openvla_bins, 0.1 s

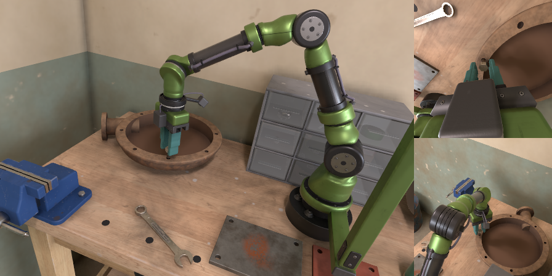R -106 25 767, -13 86 50, -62 -46 64, 29. Camera 542, 13 -86 -50

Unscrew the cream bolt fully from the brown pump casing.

128 128 128 122 167 151 78
